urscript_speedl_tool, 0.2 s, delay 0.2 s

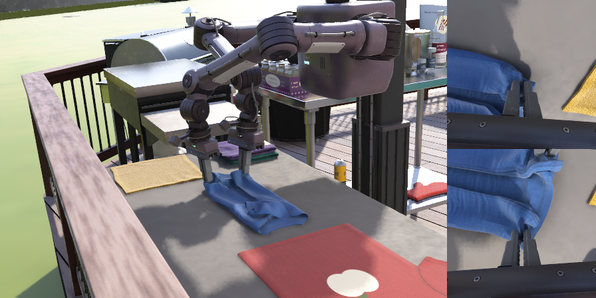R 25 532 1474, -13 99 -6, -68 -4 73, 5. L -85 531 1425, 9 99 4, -58 2 82, 5. Base. Camera 1375, -2 30 95, 100 7 0

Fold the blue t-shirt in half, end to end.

speedl(in_tool([0.016, -0.024, -0.064, 0.00, 0.00, 0.00]), a=5) # right
rq_move(255) # right
speedl(in_tool([-0.004, -0.027, -0.063, 0.00, 0.00, 0.00]), a=5) # left
rq_move(240) # left
set_base([0.000, 0.000, 0.00])
